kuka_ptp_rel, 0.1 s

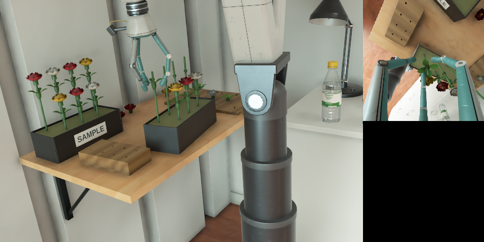R joints 86 43 -91 120 -94 93 -9, 369 -109 205, -1 -7 -100, -7 -100 7, 46, tips 0 -30 199, 25 15 200, -26 15 199. Torso joints 508. Base. Camera -235 845 498, 45 -82 -35, -89 -44 -10

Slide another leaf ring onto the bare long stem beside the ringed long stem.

PTP_REL {A1 -0.05, A2 0.35, A3 0.19, A4 0.39, A5 -0.13, A6 -0.36, A7 0.08}
GRIP(46.4)
